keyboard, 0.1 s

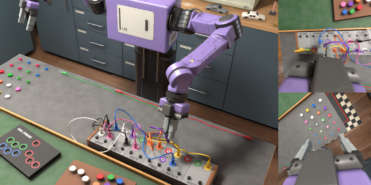R -552 727 1461, -34 90 -26, -60 0 80, 94. L 101 816 802, -15 90 -41, -75 16 64, 10. Base. Camera 972, 0 62 79, 100 0 0

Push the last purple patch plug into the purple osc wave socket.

L> a1 f13 k1 q2 j3 x10
